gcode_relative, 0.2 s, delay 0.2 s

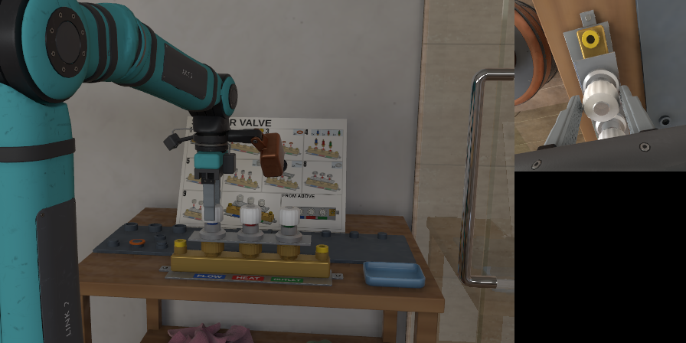R 545 -218 126, 0 0 -100, 97 -23 0, 47. Camera -603 -155 421, 97 -13 -19, -13 -99 1

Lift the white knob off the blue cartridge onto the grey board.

G91 G1 X0.0 Y-0.2 Z7.3 A0.0 B0.0 C0.0 S28.0
